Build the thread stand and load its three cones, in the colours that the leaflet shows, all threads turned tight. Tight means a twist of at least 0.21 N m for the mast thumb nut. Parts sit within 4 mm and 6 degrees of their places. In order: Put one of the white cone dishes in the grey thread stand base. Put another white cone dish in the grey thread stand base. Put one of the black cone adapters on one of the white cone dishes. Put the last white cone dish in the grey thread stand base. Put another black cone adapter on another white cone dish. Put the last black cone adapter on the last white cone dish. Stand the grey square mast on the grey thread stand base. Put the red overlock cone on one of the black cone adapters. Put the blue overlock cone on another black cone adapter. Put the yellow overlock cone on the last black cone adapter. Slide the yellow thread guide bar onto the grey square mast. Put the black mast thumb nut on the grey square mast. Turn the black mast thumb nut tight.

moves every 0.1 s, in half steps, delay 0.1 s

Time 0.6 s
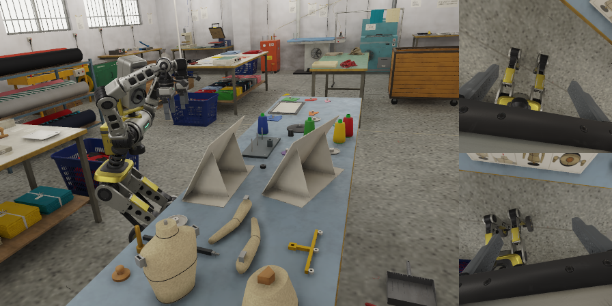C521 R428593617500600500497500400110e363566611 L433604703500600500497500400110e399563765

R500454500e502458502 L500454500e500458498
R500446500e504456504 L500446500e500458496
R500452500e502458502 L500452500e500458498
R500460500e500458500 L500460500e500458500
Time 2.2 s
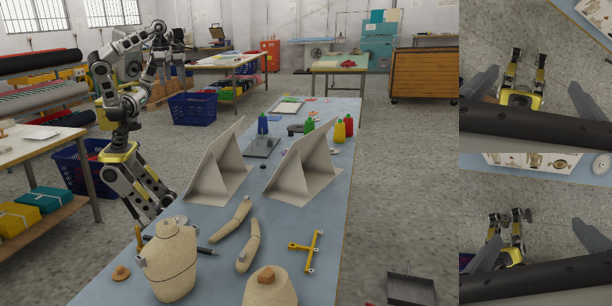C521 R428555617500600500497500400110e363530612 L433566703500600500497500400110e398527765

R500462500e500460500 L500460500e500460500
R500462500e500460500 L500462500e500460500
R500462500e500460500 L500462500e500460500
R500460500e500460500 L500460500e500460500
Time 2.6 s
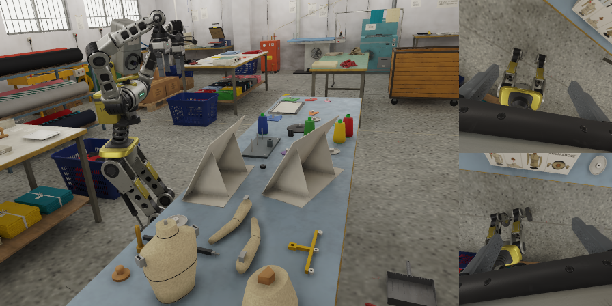C521 R428547617500600500497500400110e363521612 L433557703500600500497500400110e398518765

R500460500e500460500 L500460500e500460500
R500464500e500460498 L500464500e502460502
R500474500e496462494 L500474500e502460504
R500484500e496476494 L500484500e502472504
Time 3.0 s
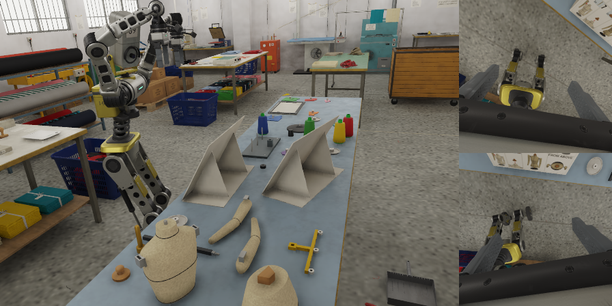C521 R428539617500600500497500400110e363513611 L433549703500600500497500400110e399509765

R500492500
hold
hold
hold
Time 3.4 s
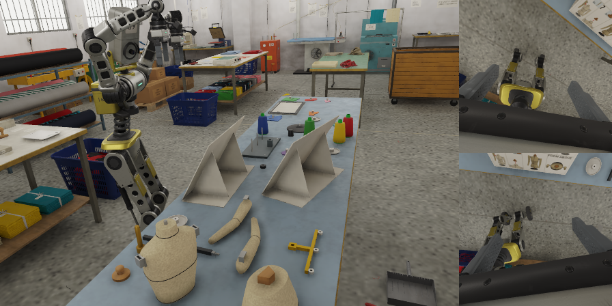C521 R428537617500600500497500400110e363512611 L433548704500600500497500400110e399508766

hold
R498500498
R496500494500502498500
R492500486502502498500
R488500480504504496500
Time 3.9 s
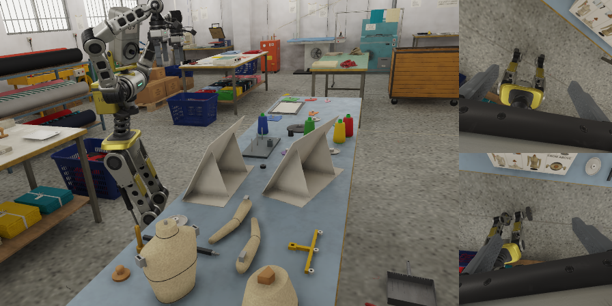C521 R427537616501600501496501400110e361512610 L433548704500600500497500400110e399508766

R484502474506506494500
R480504470506506494500e468516481
R475508466506506492500e464518479
R473512462508506492500e462526473
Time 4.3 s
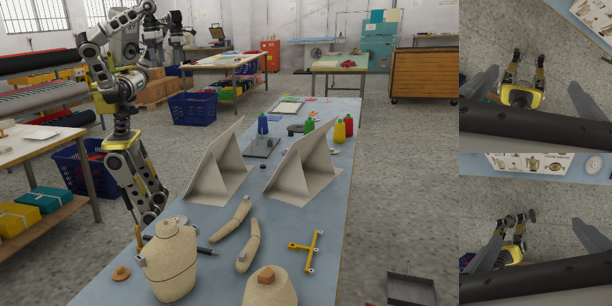C521 R423538609506600505492505400110e355516605 L433548704500600500497500400110e399508766

R471516460510506490500e459532469
R471522460512506490500e459540467
R473526462514504490500e461546465
R475532466514502490500e463552463
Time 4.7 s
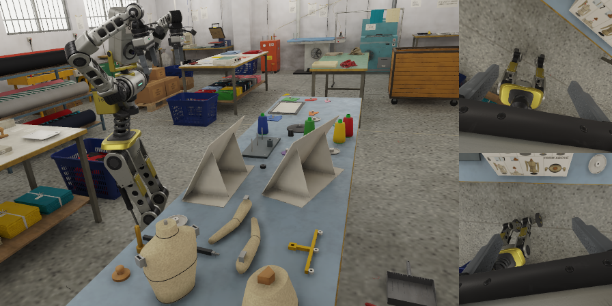C521 R417543601515598513488515402110e346525598 L433548704500600500497500400110e399508766

R480538470514500488500e467558463
R486544476516498488500
R494546486516496488500
R502548496516492488500
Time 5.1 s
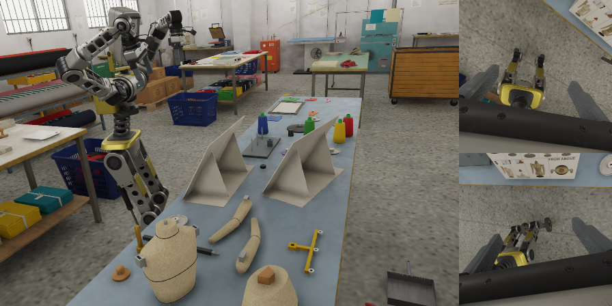C521 R414552596524594525492528404110e340539590 L433548703500600500497500400110e399508766

R510548506516488488500e501574466
R520548518514486488500e513576468
R530548528512484488500e526576472
R543550535512484490500e538572475
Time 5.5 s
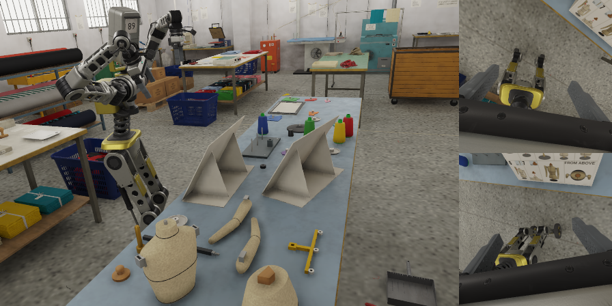C521 R418563599529588538505538408110e343556583 L433548703500600500497500400110e399508766

R555552543510486492500e550566479
R569556551508488494500e566562481
R577558559506492498500e574552489
R579556563502494500500e576536497
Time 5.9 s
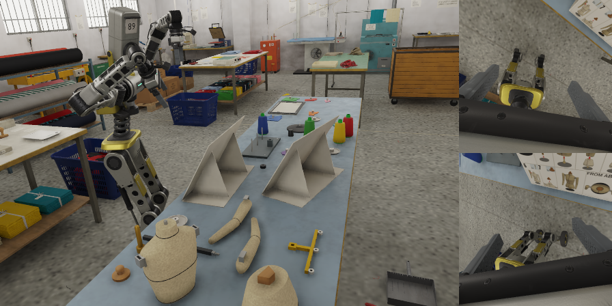C521 R432575610529584546515543411110e356569579 L433548703500600500497500400110e399508765

R575556565498496502500e576526503 Le498498500
R571554569494496502500e574514507 Le496498500
R567548571490496500500e574506511
R561544571488496500500e568498515 Le500498500
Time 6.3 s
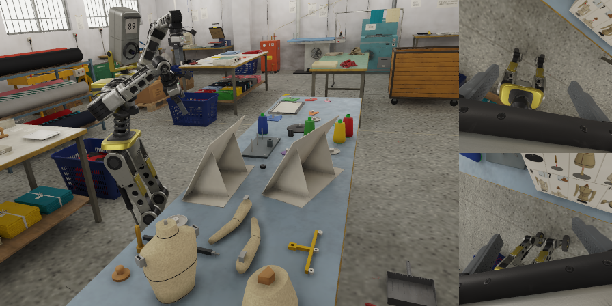C521 R448587625526586543517540410110e373573580 L433548703500600500497500400110e398508765

R553540571488496498500e564490517 Le500502500
R547534567486496496500e558484521 L500500500
R541530563484494494500e554480521
R535526557482494494500e552478523
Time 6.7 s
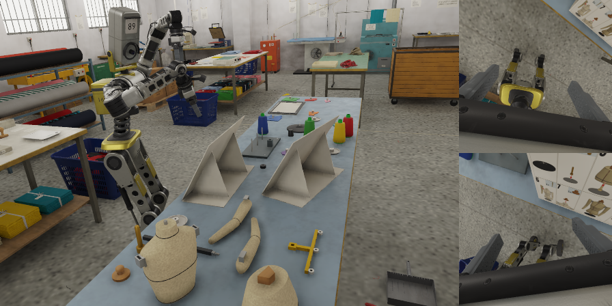C521 R459595640526590535522529407110e387570585 L433548703500600500497500400110e398508765

R529522552482494492500e544470523
R525520546482494492500e538468523
R523518540482494492500e536474523
R521516532484496492500e530476522
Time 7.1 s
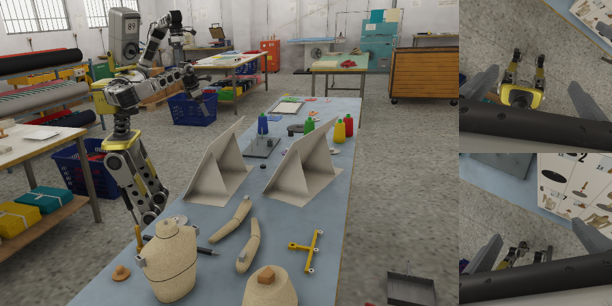C521 R464599650530593523527515405110e396563590 L433548703500600500497500400110e398508765

R516512526486496492500e524476520
R512510520488496492500e518476518
R510508516490496494500e514476516
R508506512492498496500e512480514
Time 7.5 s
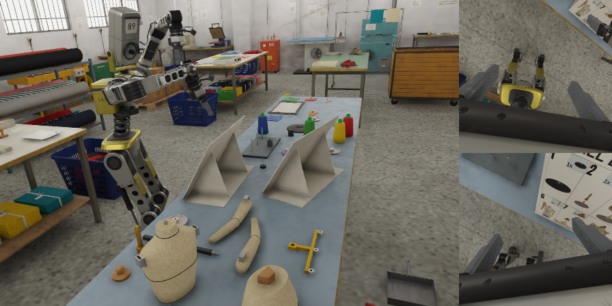C521 R467602655534593515530504405110e400558594 L433548703500600500497500400110e398508765

R506504508494498496500
R504502506496498498500
R502502502498500498500
R500500500
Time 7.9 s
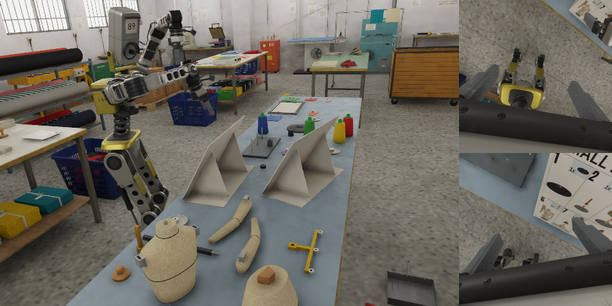C521 R469602656536593512531500405110e402557595 L433548703500600500497500400110e398508765

hold
hold
hold
R493498468500512500460 L512520520500498498460
R485494432500526500460 L529544544500496496460
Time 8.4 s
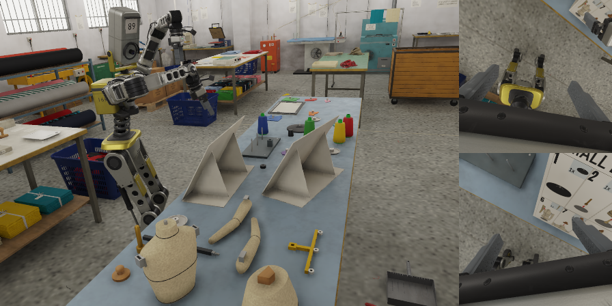C521 R468602656536593512530500405110e400557594 L433548704500600500497500400110e399508767

R476492402500538500460 L541564565500494494460
R472490380500546502473e429510459 L549576579500492492474
R470492370500550502500e425514461 L553582585500492490500
R468492368500550500500e427520467 L553584585500492490500
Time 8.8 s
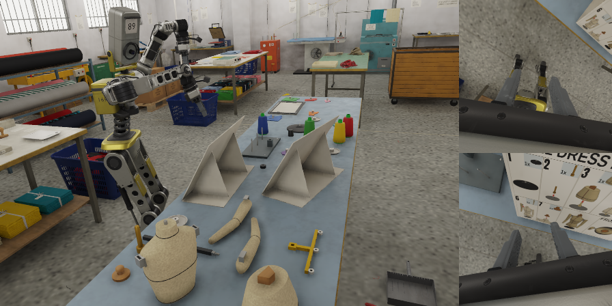C521 R463600633537593501500501400044e386560585 L442563719505600500502500400044e401512782

R468496368498550500500 L553584585502492490500e517538570
R468498366498550502500 L553584587502492490500e521548568
R468498368500552502500 L555584587500492490500e515546564
R466498369500552500500 L555584587500492492500e517556564
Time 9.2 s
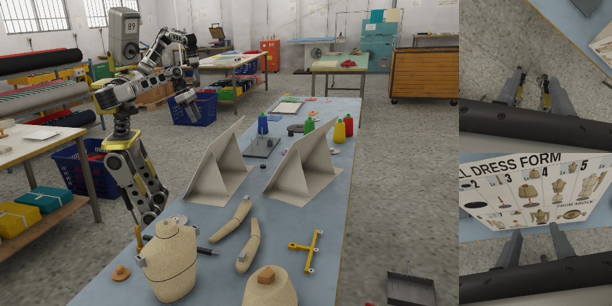C521 R456599604535593487463500407044e372565581 L454582738513599501508500400044e405521797

R466502369498552500500 L553584585502492492500e523572566
R468508368498550500500 L553586585502492490500e519574560
R468522372498550502500 L555584587502492490500e511574556
R466538377500548502500 L553584587502492490500e507576552
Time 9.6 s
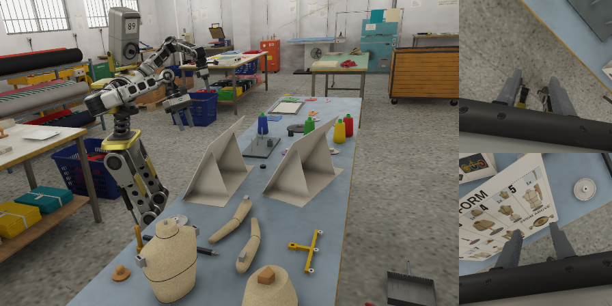C521 R449601576527593475431501428044e364569579 L466601756519598502514499401044e409537810

R470562388498544500500 L553584587502492490500e503572544
R474580400498538500500 L555582585502492490500e503572536
R479598418498532500500 L555582585504490490500e502568528
R483612432498526500500 L555584587504490490500e502554518
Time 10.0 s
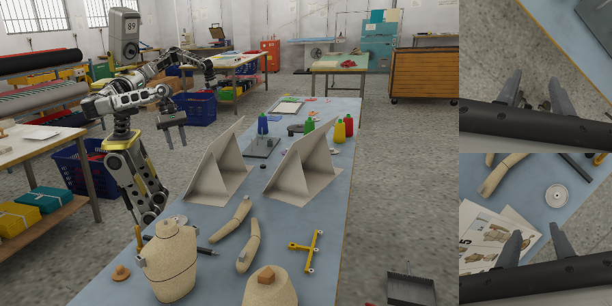C521 R442615552517593468412500453044e362572579 L478619775525597505520500402044e409553818

R485620444500522500500 L555584587502492490500e504542510
R487620450500518498500 L555582587502492490500e508550506
R489620452500518498500 L555582585502492490500e512558502
R489616456500518500500 L553578581502492490500
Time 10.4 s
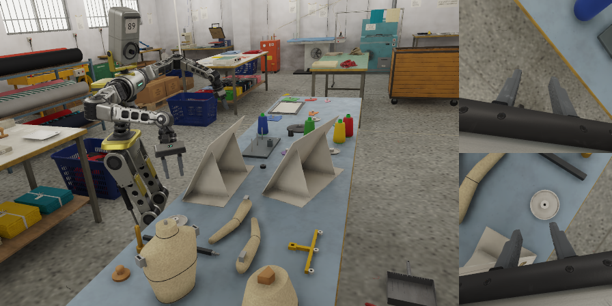C521 R439641540512593465405500468044e366573579 L489638794531595508526500404044e411564820

R493592466498514500500 L543562565502494492500
R496566476498508498500 L531542544502496494500
R498534488500504498500 L518520522
hold
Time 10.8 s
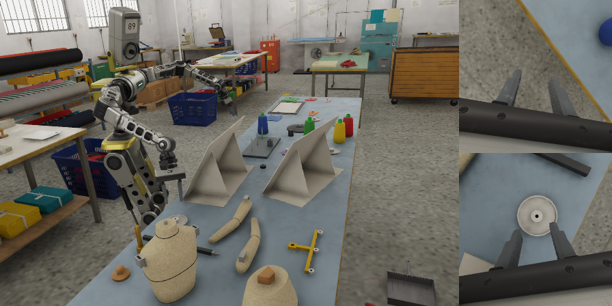C521 R437658533508593464403500477044e374575581 L497650807535593511530500405044e414571818

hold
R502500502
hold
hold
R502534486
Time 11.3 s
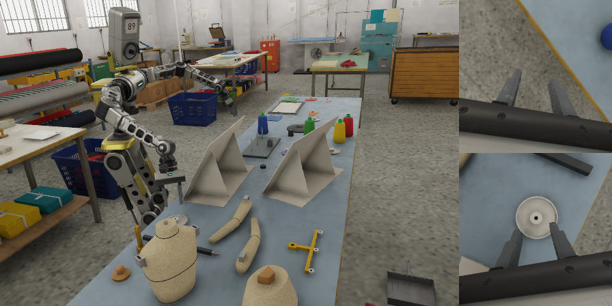C521 R437659533508593464403500477044e374575581 L497650807535593511530500405044e414571818

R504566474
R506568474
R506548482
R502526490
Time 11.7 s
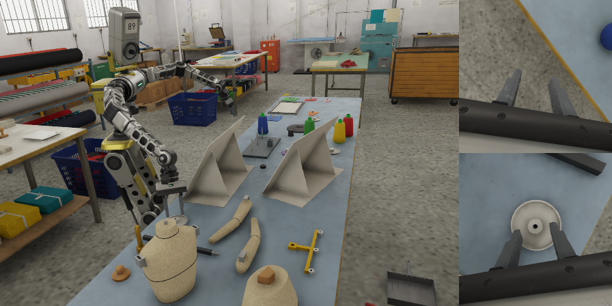C521 R438671528508593464403500477044e384582584 L498650807535593511530500405044e414571818

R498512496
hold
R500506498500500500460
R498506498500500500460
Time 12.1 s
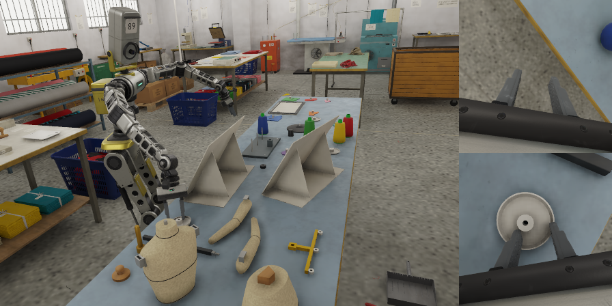C521 R438672528508593464403500477044e385583585 L497650807535593511530500405044e414571818

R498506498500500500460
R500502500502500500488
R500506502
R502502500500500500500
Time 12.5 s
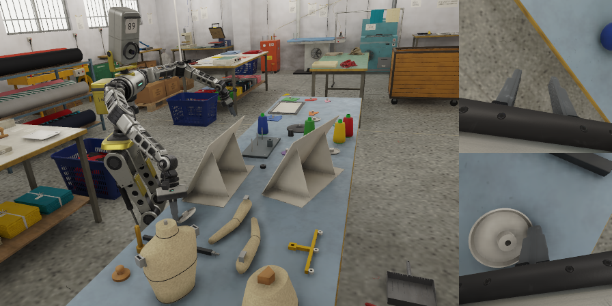C521 R438673527508593465403500477000e385584585 L497650807535593511530500405044e414571818

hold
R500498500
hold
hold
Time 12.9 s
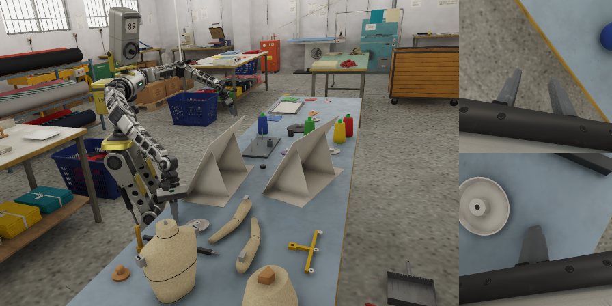C521 R438673527508593464403500477000e385584585 L498650807535593511530500405044e414571818

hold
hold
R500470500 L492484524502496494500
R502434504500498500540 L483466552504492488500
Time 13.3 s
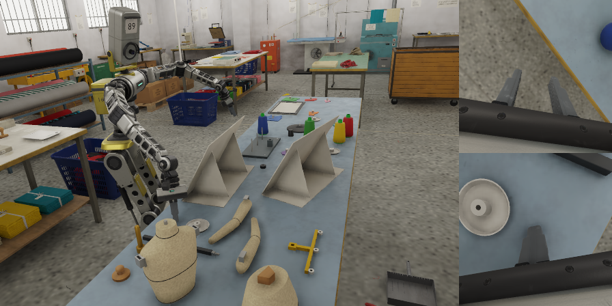C521 R438671527508593464403500477000e384582584 L497649809537592512531500405044e412570819

R508402516500494500540 L473448580506486484500
R518388530500490500540 L468438597508484480500
R523380536500490500510 L466434605510482480500
R523378538500488502500 L464434607510482480500
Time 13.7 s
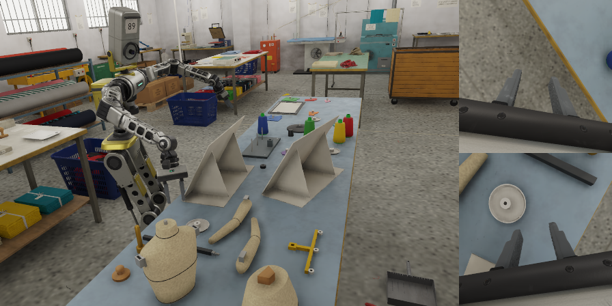C521 R441647533511593465404500472044e373574580 L490636829547585522542500409044e397567830

R525378538500488502500 L466434605510484480500
R527378538500488500500 L468438601510484480500
R525378540500486500500 L473450580510486484500
R525378540500486502500 L481466556508490490500
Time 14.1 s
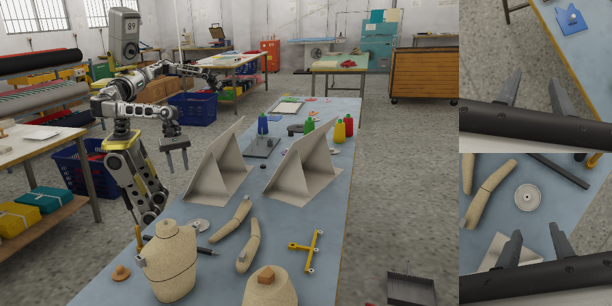C521 R446620541514593466407500462044e369570580 L483623850556576533552500415044e382569836

R531382546500486502500 L492482528
R537388553500482502500e530466510 L498494510
R543400569500478500500e532460511
R551414583500474500500e540464515 Le502494502
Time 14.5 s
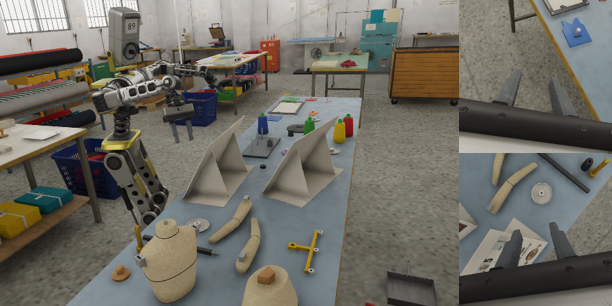C521 R454596553519593468413500450044e375564581 L482621853556574536554500416044e380570837

R560438595500468502500e546470517
R566462605502464502500e548470521
R570480611500464500500
R570490613500464498500
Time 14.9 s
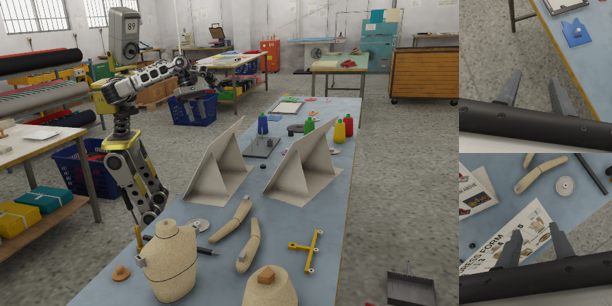C521 R468586575525593473429499430044e385558586 L482621853556574536554500416044e380569837

R570498615500462500500
R570502613500462500500
R570504613502462500500
R570508615502462498500e559486543
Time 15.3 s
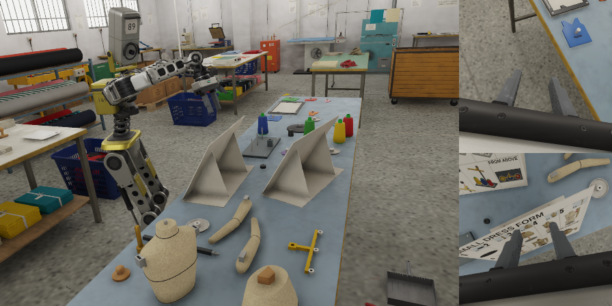C521 R483586600532593482451499413044e398555593 L482621853556574536554500416044e380569837

R568510613500464498500e559486549
R564510607500466500500e559492553
R551510585500472500500
R537508559500480498500
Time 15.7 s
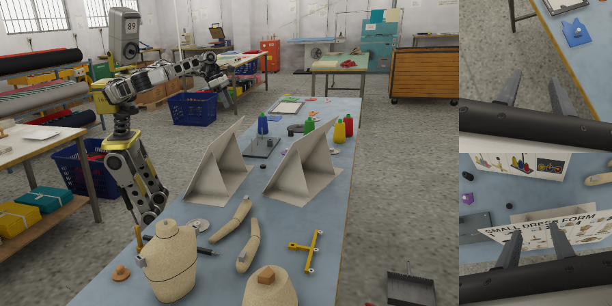C521 R496588623535593490474499403044e411553604 L482621853556574536554500416044e380569837

R518504530502490498500
hold
R500500500
hold
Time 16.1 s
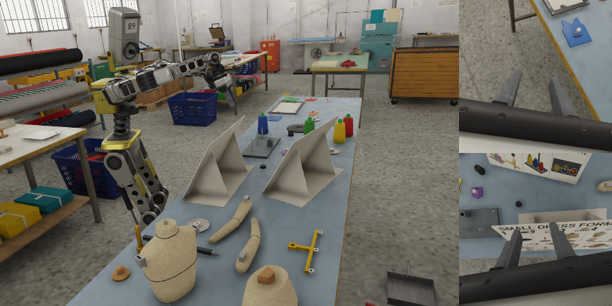C521 R499589626536593492479500402044e413553606 L482621853556574536554500416044e380569837

hold
B506500496
B517500488
B530499480
B541499473
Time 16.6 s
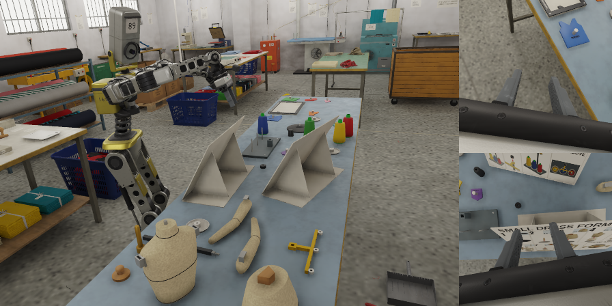C521 R501588623537593491476500403044e416553604 L490620850557574534552500414044e391569835

R502504498 L504502496 B551499466
B558498461
L504502498 B562497458
B564497457
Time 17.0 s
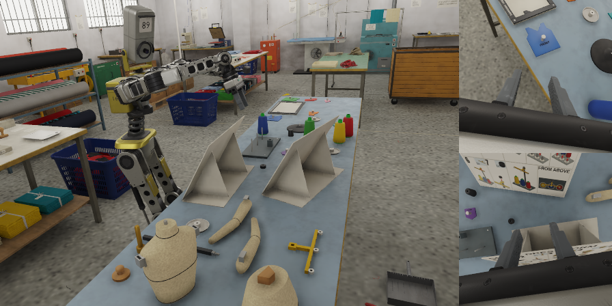C521 R514589605535593487466500406044e427553594 L527621832561574528542500409044e429569827

R500500498 B564498457
B561498458
B556498461
B549498466
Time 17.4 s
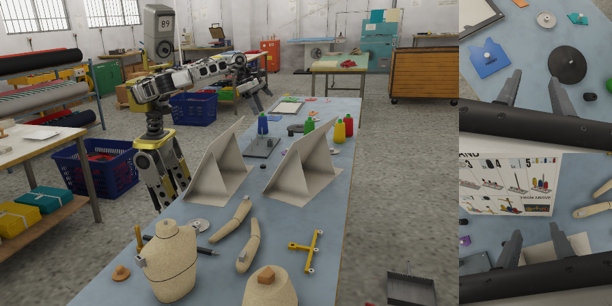C521 R527589581533593483454500411044e439553583 L569621805564575520530500405044e470569813

B540499473
L496498502 B529499480
L496498504 B517500488
R498496504 B506500494
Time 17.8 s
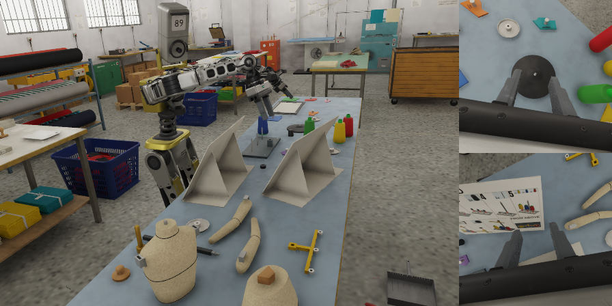C521 R532589567532593481448500415044e444553576 L592621786565575516523500403044e490569804

R498496504 B501500491
B501500478
R498502496 B502500462
L502500494 B503500450
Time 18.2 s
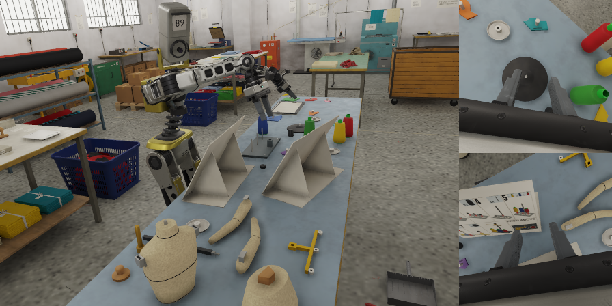C521 R527588562531593479443500418044e437553575 L596621778566574512518500402044e497569799

B504500440
R498500500 L500500498 B505500433
R498500498 B505500428
B505500427
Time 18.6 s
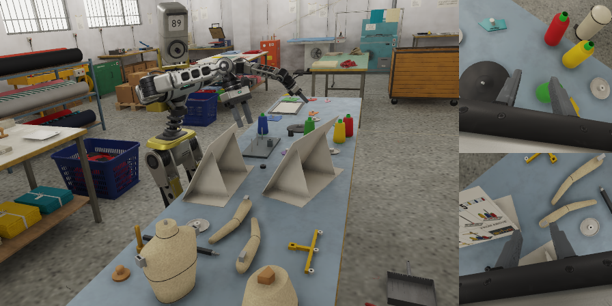C521 R501589543527593474429500429044e414553572 L610621742567574500499500400044e518569781

B505500429
B504500435
B503499443
B503499453
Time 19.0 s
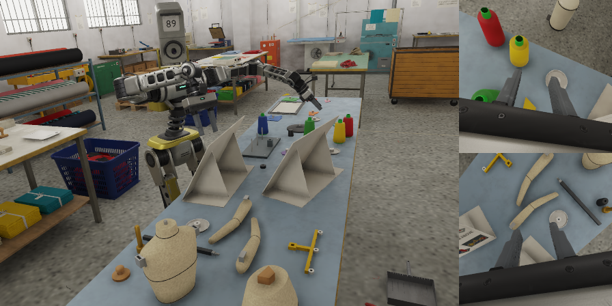C521 R469589527521593469416500446044e391553574 L617621700565574486479500402044e535569758

R502500500 L500498502 B502500465
B501500479
R504500504 L502500504
R504498504 L500500506
